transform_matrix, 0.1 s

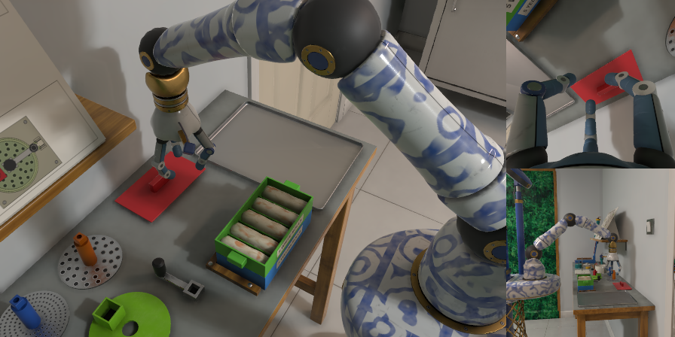R 604 17 107, -1 0 -100, 91 41 -1, 50, tips 0 -33 146, 29 16 147, -29 17 146. Base. Camera 143 491 754, 37 -59 -72, -85 -52 -1
matrix: -0.408 0.913 -0.006 0.604 0.913 0.408 -0.005 0.017 -0.002 -0.007 -1.000 0.107; gripper: 0.050; thumb: 0.000 -0.033 0.146; index: 0.029 0.016 0.147; middle: -0.029 0.017 0.146
base: 0.000 0.000 0.000

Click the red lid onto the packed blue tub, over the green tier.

matrix: -0.153 0.988 0.007 0.645 0.988 0.153 -0.006 0.020 -0.007 0.006 -1.000 0.089; gripper: 0.051; thumb: 0.000 -0.034 0.146; middle: -0.029 0.016 0.147
